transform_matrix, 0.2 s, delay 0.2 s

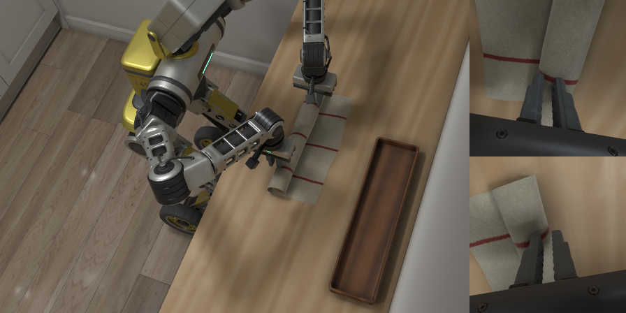R 368 -183 59, 0 0 -100, -100 4 0, 12. L 411 42 60, 0 0 -100, -100 4 0, 12. Base. Camera 740 -877 1551, -29 40 -87, 92 36 -14
right matrix: -0.045 -0.999 0.002 0.368 -0.999 0.045 0.000 -0.183 0.000 -0.002 -1.000 0.059; gripper: 0.012
left matrix: -0.045 -0.999 0.000 0.411 -0.999 0.045 0.002 0.042 -0.002 0.000 -1.000 0.060; gripper: 0.012
base: 0.000 0.000 0.000

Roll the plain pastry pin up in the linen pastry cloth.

right matrix: -0.045 -0.999 0.001 0.402 -0.999 0.045 0.000 -0.185 0.000 -0.001 -1.000 0.057
left matrix: -0.046 -0.999 0.001 0.428 -0.999 0.046 0.001 0.041 -0.001 -0.001 -1.000 0.065
